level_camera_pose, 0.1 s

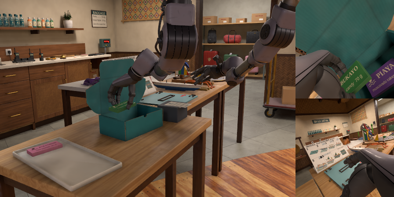R 238 222 1409, -80 57 16, 5 -20 98, 96, tips 15 -12 123, 26 105 124, 5 106 125, -16 106 122, -40 102 103. L -111 274 1109, -18 98 -8, 76 9 -64, 47, tips 16 -14 124, 23 -76 125, 5 -76 126, -13 -71 122, -33 -71 110. Base. Camera 406, 0 22 98, 100 2 0
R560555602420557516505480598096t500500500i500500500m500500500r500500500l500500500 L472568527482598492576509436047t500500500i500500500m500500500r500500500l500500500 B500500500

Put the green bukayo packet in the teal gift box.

R559555602 L480570537485598488576504436032t501484498i500506499m500505499r500502500l501500500
